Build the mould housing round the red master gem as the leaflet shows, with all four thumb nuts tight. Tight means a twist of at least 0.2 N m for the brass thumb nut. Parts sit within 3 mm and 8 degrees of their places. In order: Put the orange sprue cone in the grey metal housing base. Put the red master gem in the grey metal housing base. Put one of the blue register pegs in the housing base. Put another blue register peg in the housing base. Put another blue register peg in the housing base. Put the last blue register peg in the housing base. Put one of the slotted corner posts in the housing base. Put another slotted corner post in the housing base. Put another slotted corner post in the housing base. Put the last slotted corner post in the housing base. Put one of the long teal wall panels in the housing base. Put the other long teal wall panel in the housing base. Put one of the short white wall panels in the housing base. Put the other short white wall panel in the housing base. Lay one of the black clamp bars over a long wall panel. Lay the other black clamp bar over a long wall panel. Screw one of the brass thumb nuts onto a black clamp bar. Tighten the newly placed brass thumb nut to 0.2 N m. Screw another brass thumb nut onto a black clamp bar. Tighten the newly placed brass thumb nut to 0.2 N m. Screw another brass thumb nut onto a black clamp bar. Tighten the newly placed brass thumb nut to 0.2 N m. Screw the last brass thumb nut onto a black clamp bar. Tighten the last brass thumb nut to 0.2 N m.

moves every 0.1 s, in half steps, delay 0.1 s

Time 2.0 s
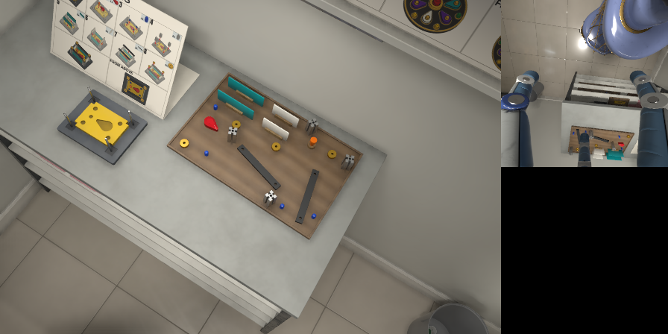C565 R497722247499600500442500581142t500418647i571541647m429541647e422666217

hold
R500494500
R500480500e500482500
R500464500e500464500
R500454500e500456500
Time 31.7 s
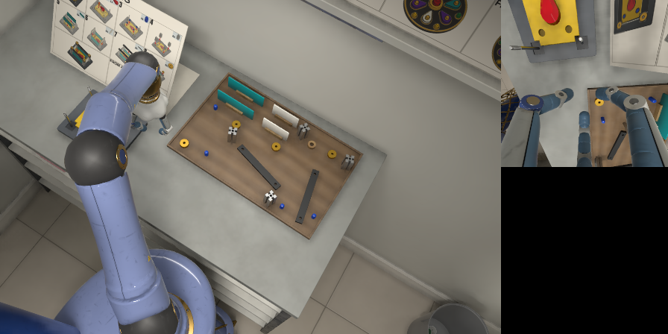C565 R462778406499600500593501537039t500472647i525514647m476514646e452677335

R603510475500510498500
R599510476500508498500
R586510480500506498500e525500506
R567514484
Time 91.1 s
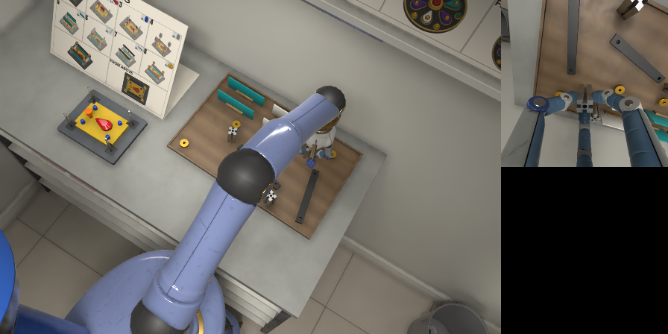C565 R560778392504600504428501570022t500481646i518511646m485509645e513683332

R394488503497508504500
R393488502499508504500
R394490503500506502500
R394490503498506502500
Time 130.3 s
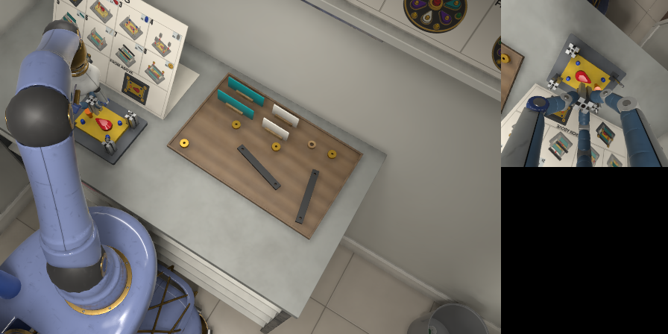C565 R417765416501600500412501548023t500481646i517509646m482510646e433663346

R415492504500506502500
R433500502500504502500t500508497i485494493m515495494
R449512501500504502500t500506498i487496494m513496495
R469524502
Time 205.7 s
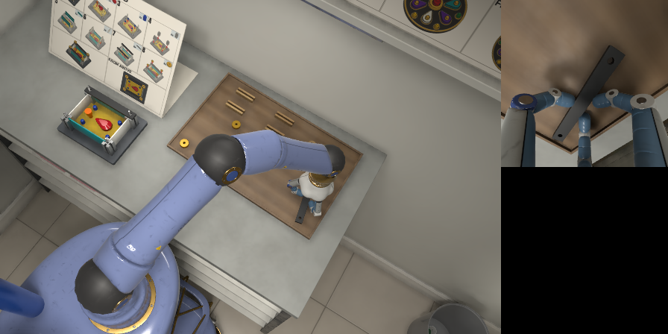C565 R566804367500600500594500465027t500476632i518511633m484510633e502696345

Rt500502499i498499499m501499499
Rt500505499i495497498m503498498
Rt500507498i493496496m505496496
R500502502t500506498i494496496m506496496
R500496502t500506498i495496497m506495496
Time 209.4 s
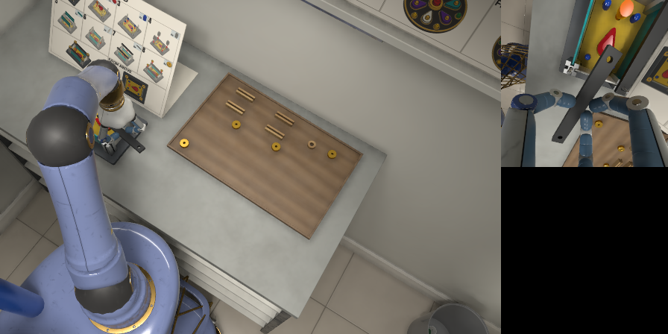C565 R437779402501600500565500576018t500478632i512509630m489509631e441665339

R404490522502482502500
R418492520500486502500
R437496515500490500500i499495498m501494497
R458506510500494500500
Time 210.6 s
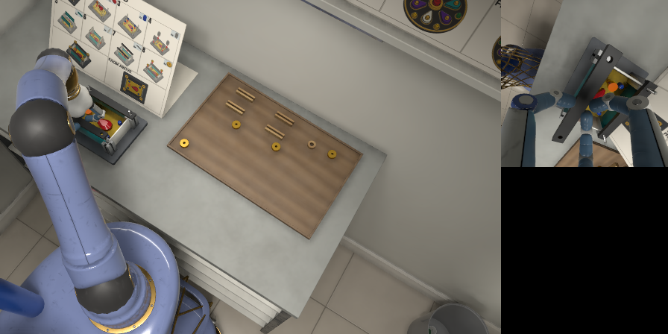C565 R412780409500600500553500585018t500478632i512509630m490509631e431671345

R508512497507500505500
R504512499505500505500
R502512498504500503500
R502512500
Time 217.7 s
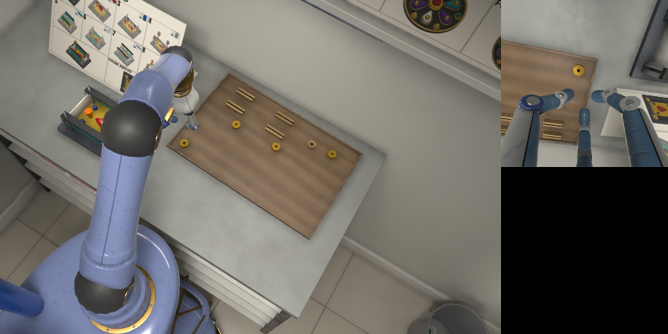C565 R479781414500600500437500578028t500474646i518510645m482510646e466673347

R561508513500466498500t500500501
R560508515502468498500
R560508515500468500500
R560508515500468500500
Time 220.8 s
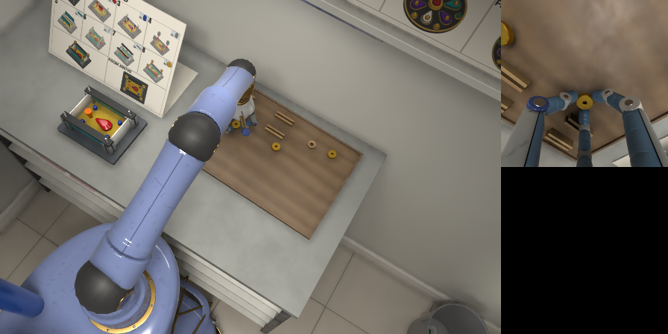C565 R514801422500600500404500529025t500480647i518511647m482510647e490696356

R500498500t500521488i474485483m526485483
R500484500t500521488i474485483
R498466500t500514493i482490490m517490490
R494456499500494500500t500512495i484490491m516491491
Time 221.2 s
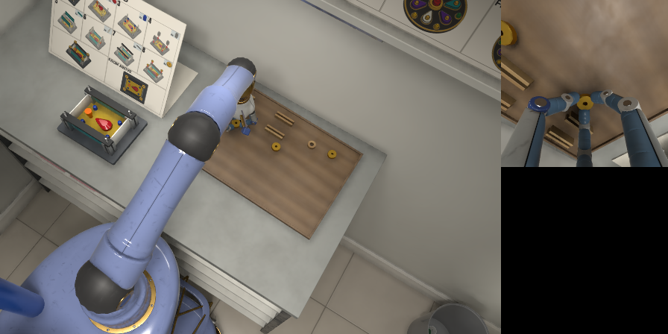C565 R514798422500600500404500529020t500483645i516510646m484509646e490695356

R486454498500486500500t500513494i483489490m517490490
R470460498500478500500e481472491
R452468497498470500500
R434476496498458500500i484490491m516491491
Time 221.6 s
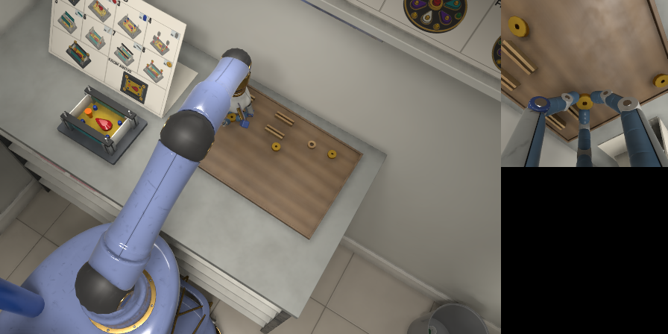C565 R510789422500600500401500516020t500482646i516510646m484509646e487690353

R420480496500446502500
R410480495500436502500
R406480494500426500500t500512494m515492491
R406480496500422500500
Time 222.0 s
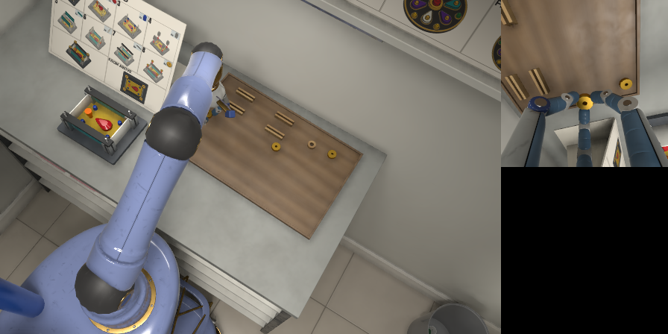C565 R491785421500600500404500473020t500482646i516510646m484509646e482683351

R404478496500422500500
R404480494498422500500
R406480494498422500500t500514493i483490490m516491491
R404480494500424502500
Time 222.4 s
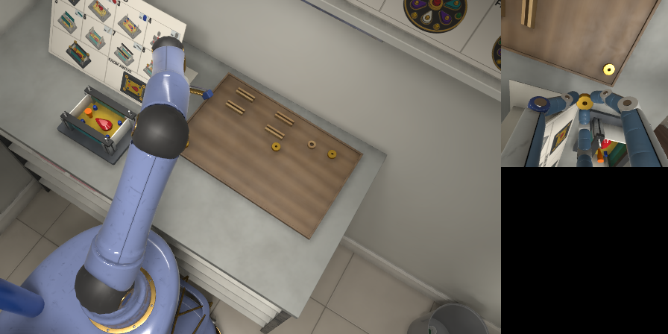C565 R470780420501600500437501422020t500482646i516509646m484509645e477679350

R402480494500428502500
R410480495500438500500
R420482496500450500500
R436490495500464502500
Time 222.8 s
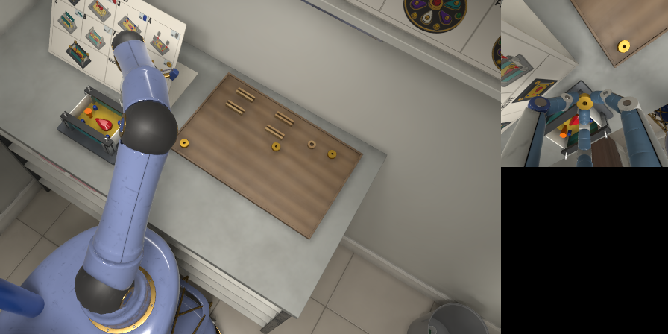C565 R450776420501600500484500401020t500482646i516509646m484509645e472677350

R452500497500476502500
R472514498500486502500
R484522500500492502500
R494516499
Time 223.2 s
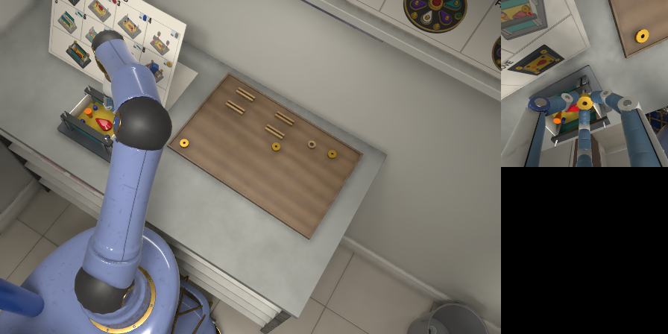C565 R441777419500600500501500400020t500482646i516509646m484509645e469678352

hold
hold
hold
R502506502
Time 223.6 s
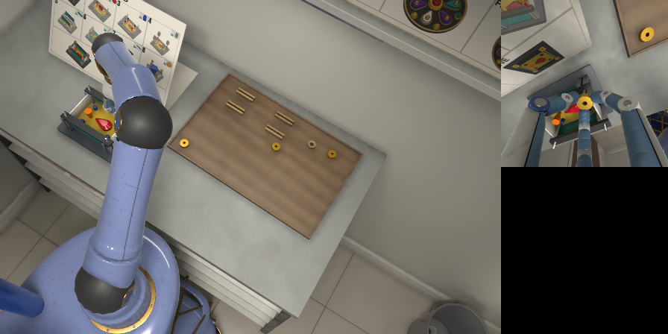C565 R440779419500600500501500400020t500482646i516509646m484509645e469679353

R501512504498502498500
R502512502
R502512500
R500514500
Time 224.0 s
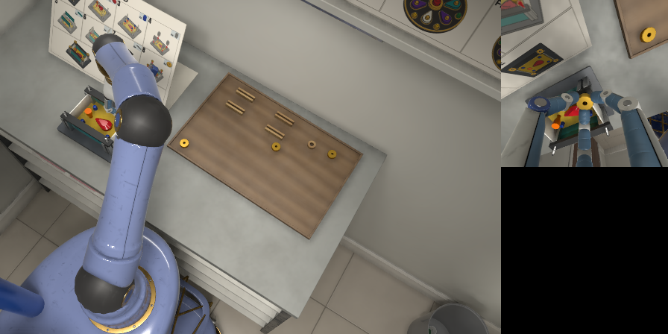C565 R440781420501600499500499400020t500482646i516510646m484509645e469680354

R500516500500504500500
R500510500500524500500
R500502500500546500500t500514493i482489489m517489490
R500502500500574500500i481489489
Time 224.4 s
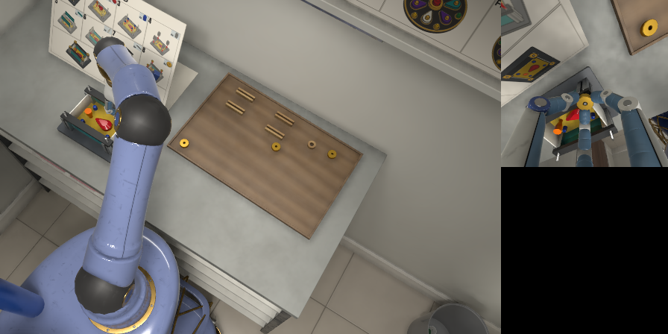C565 R440784420500600499488499401020t500483646i516509646m485509645e469681355

R500502500500596500500t500515493
R500502500500604500500m517489490
R500502500498606500500
R500502500498606500500
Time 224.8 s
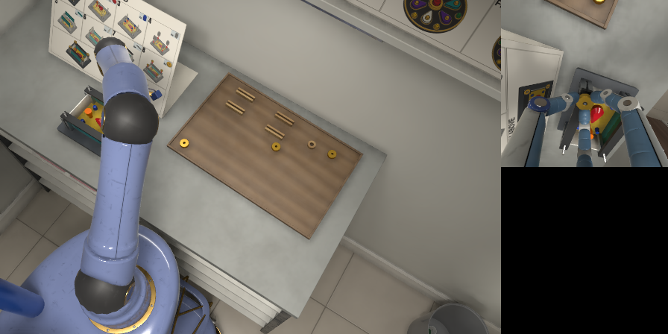C565 R441784420500600499426500433020t500482646i516509646m484509645e463679355

R500502500500606498500
R500502500500606498500
R500502500500606500500
R500502502500606500500
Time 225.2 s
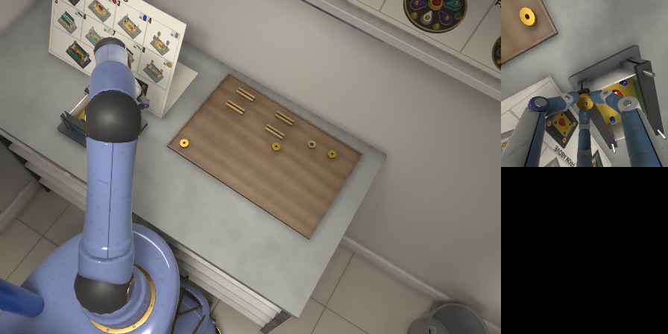C565 R441784420500600499400501507020t500482646i516509646m485509645e457677354

R500502502500606500500
R500502502500606500500
R500502502500606500500t500514493i481491489m516489491
R498502502500606500500
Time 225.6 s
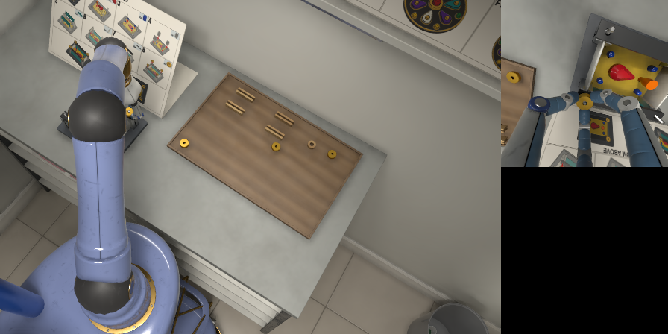C565 R441784420500600499436501577020t500482646i517509646m485509645e451676353

R500502502500606500500m515490491
R500502502500604500500
R500502502500606498500t500516492m517490490
R500502502500606498500
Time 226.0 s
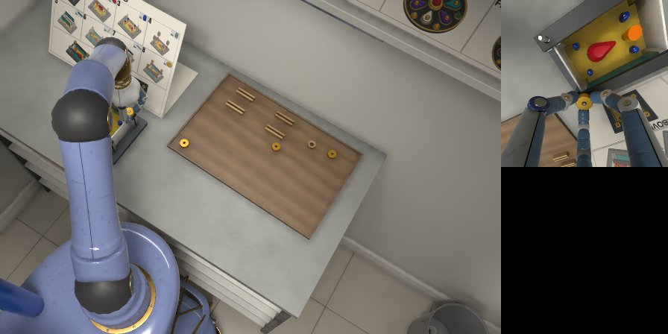C565 R441784420500600499511501599020t500481646i516509645m484508645e445675353

R500502502500606500500e466502499
R500502502500606500500
R500502502500606498500t500517492i482489490m518490490
R500502502502606498500
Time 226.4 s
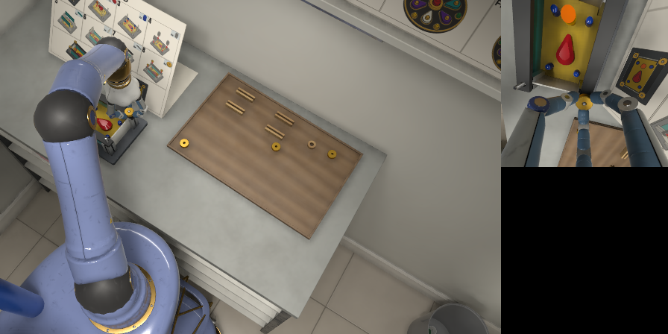C565 R440784419500600498579501561020t500482646i515509645m484508645e438676353

R502502502502606500500i482489489m519490489
R502502502500606500500
R502502502500606498500
R502502502500606498500
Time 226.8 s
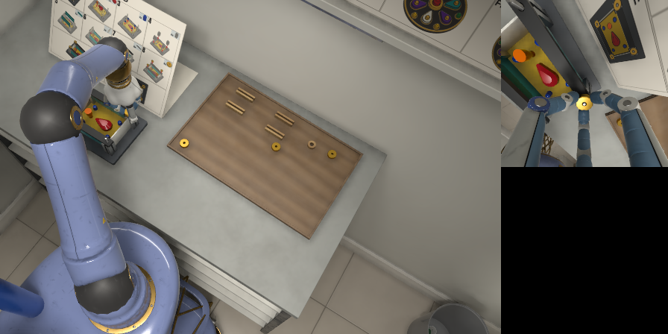C565 R440784419500600499600500496020t500482646i515509645m484508645e432677353

R502502502500606498500t500515492i483489490
R502502502500606498500
R502502502502606498500m518490490
R502502500500606498500
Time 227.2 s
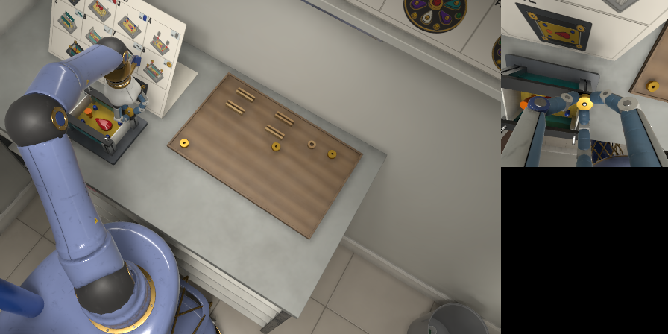C565 R440784420500600499558499419020t500482645i515510645m484509646e425679352

R502502500500600498500t500515492i482488489m520489488
R502502502500560500500
R502500500500520500500t500516492i481488488m520488488
Ri480488488
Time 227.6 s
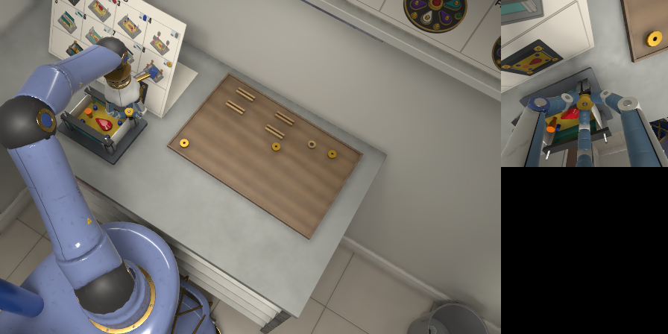C565 R440784420500600499505499400020t500483645i516509645m484509645e420681352

hold
R502502500t500512494i485490491m516491491
Rt500504498i495496497m506497497
R502500500500498500500t500499500i501500500m500501500
R502500500500494500500t500499500i501500500m499501500
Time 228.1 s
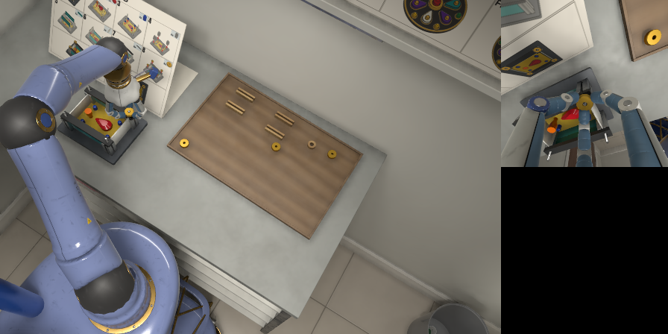C565 R440784420500600499504499400021t500482645i516510646m483509646e420681352

R502498500500486500500t500498500i501501500m499501500
R500494500500470500500t500498500i502501500m499501500
R500490498500454500500t500495500i505502500m496502500
R500494498500428500500t500495500m495503500
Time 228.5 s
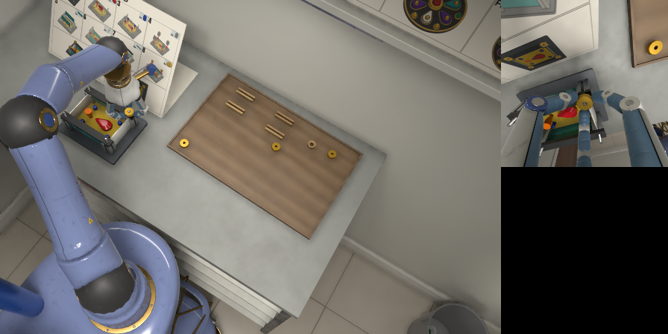C565 R440783420500600499517499401026t500480646i518511646m481511646e421681352

R500498500500404500500t500495501i504502501
R500498500500396502500e524492502
R500498500500394502500m500501501
R500500500500394500500
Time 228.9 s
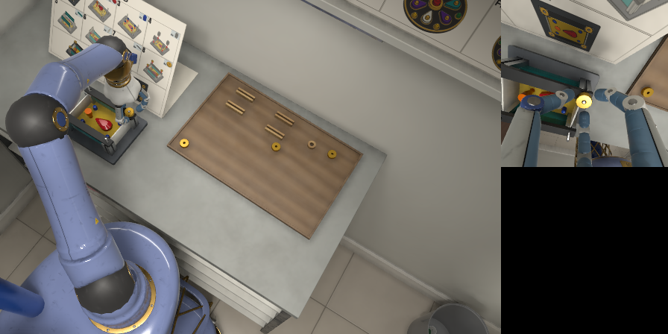C565 R441782420500600499574499433036t500474646i522513646m476513646e426678352

R500500500500394500500i501500500
R500500500500394502500
R500500500500396502500
R500498500500394500500t500499500
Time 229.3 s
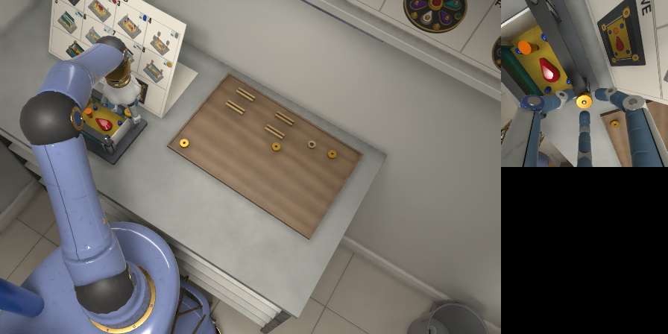C565 R440782420500600499600500508037t500474647i523513647m477514647e432676352

R500498500500394500500
R500500500498394502500
R500500500498396502500
R500500500500396502500
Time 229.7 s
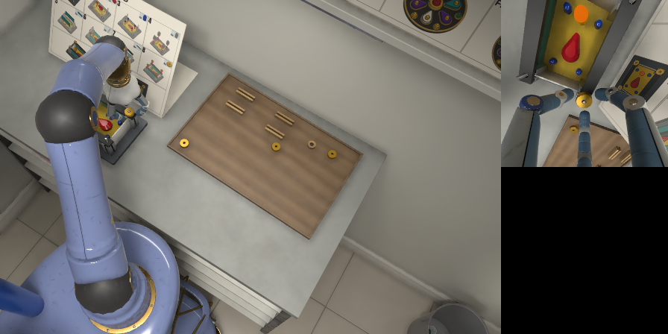C565 R440782420500600499554501584038t500473647i523513647m477514647e439675352

R500500498500394500500
R500500500500396500500
R500498500500394502500
R500498500500394502500
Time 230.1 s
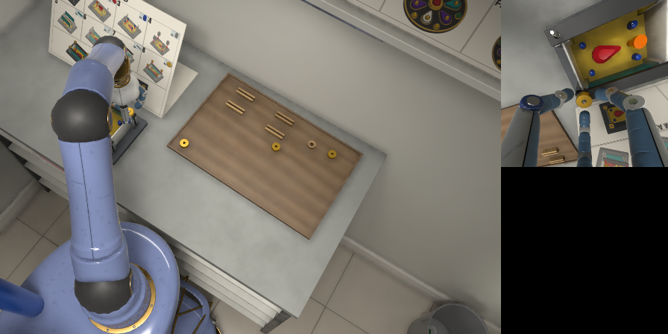C565 R440782420501600499476501597038t500473647i523513647m477514647e445675353

R500500500500396500500
R500500500500394500500
R500500500500394502500
R500500498500394502500
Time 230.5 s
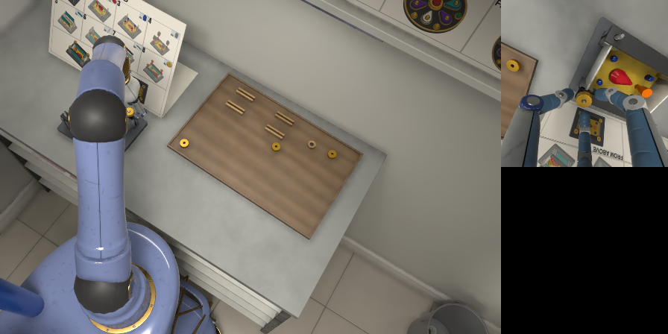C565 R440782420501600499413501549038t500473647i523513647m477514647e451675353

R500500498500394500500
R500500500500394500500e520504503
R500500500500394500500
R500500500500396500500
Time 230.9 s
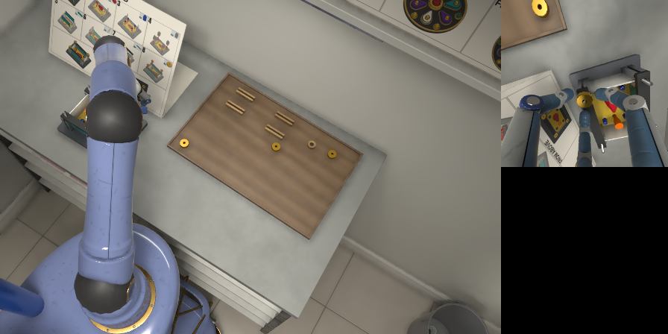C565 R441782420500600499402500480038t500473647i523513647m477514647e457676354

R500500500500396502500
R500498500500394502500
R500498498500394500500
R500500498500394500500
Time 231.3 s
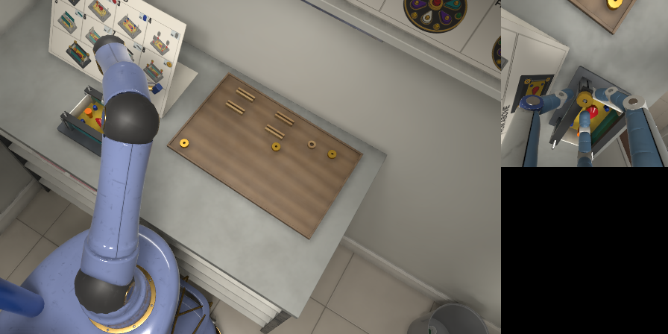C565 R440782420500600499447499415038t500473647i523513647m477514647e464678354

R500500500500402502500
R502500500500440502500
hold
hold
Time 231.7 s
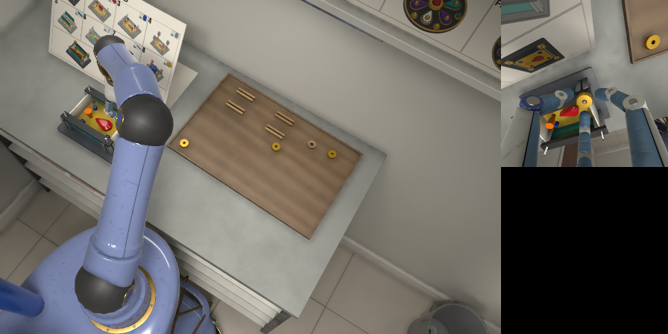C565 R441782420500600498511498401038t500473647i523513647m477514647e469681355

hold
R500502500t500503500i497499500m503498500
R498504500t500505500i496498500m505497500
R498506500t500505500i496498500m505497499
R500506500500506500500t500505500i496497500m505497499
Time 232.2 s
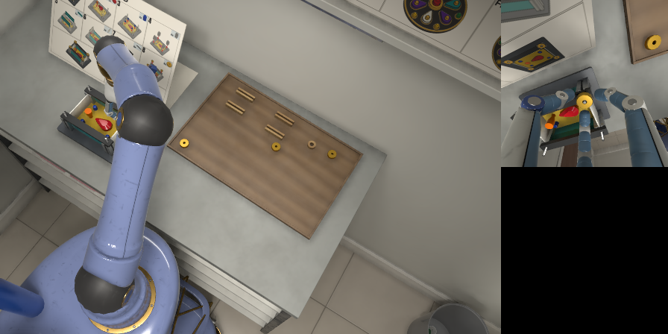C565 R440783419500600498511498401033t500475647i522513647m479512647e469681355

R500502500500518500500t500505500i496497500
R500500500500536500500t500504499i495497498m505497498
R500500500500564500500t500511495i485492492m514491492
R500500500500590498500t500516491i479489487m521487487
